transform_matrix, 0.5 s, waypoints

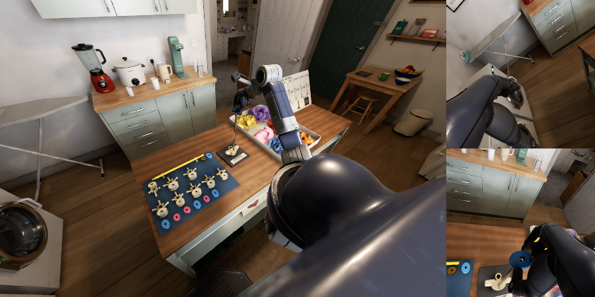R 537 -506 1164, 15 25 -96, 86 -51 0, 17, tips 17 24 106, 17 69 108, 6 45 65, -10 42 57, -22 41 52. L 495 348 1273, 0 0 -100, -100 0 0, 96, tips 15 12 123, 21 -106 124, 4 -106 125, -13 -107 122, -28 -104 102. Base. Head -40 45. Camera 94 -53 1537, 54 -46 -70, -64 -76 0
right matrix: 0.487 0.861 0.145 0.537 0.824 -0.508 0.252 -0.506 0.291 -0.003 -0.957 1.164; gripper: 0.017; thumb: 0.017 0.024 0.106; index: 0.017 0.069 0.108; middle: 0.006 0.045 0.065; ring: -0.010 0.042 0.057; little: -0.022 0.041 0.052
left matrix: 0.000 -1.000 -0.003 0.495 -1.000 0.000 -0.001 0.348 0.001 0.003 -1.000 1.273; gripper: 0.096; thumb: 0.015 0.012 0.123; index: 0.021 -0.106 0.124; middle: 0.004 -0.106 0.125; ring: -0.013 -0.107 0.122; little: -0.028 -0.104 0.102
base: 0.000 0.000 0.000
head: -0.700 0.779

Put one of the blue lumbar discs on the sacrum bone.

right matrix: 0.486 0.862 0.145 0.537 0.823 -0.508 0.254 -0.506 0.292 -0.004 -0.956 0.979; gripper: 0.002; thumb: 0.017 0.027 0.106; index: 0.017 0.066 0.106; middle: 0.006 0.045 0.064; ring: -0.010 0.042 0.056; little: -0.021 0.041 0.052
left matrix: 0.000 -1.000 -0.001 0.494 -1.000 0.000 -0.001 0.347 0.001 0.001 -1.000 1.274
head: -0.699 0.779
